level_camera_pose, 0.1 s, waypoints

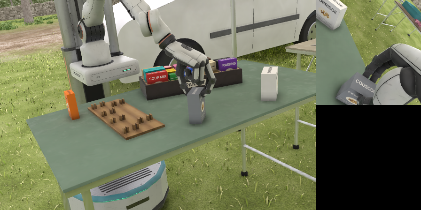R 94 374 1123, 0 100 0, 94 0 -34, 39, tips 21 36 176, 33 97 177, 9 97 177, -14 57 87, -30 57 78. Base. Camera 491, -4 34 94, 99 12 0
R524594531500600500594500466039t500500500i500500500m500500500r500500500l500500500 B500500500

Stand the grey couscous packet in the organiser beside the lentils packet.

R525589534500600500594500467025t501516496i499492498m500491497r500501496l500501497 B500499500
